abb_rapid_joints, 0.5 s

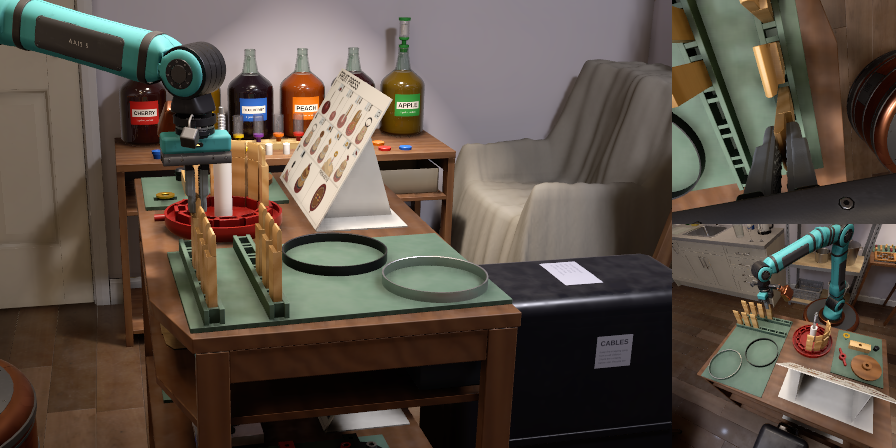R joints 45 9 91 0 80 -127, 548 -483 141, 0 1 -100, -99 13 0, 7. Camera 155 -1996 594, 37 88 -30, 92 -39 1
MoveAbsJ [44.8,8.7,91.5,0.3,79.7,-127.4], vmax, fine, tool0;
g_MoveTo 6.7;

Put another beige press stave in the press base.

MoveAbsJ [40.9,5.0,90.3,0.9,83.7,-119.4], vmax, fine, tool0;
g_MoveTo 0.0;
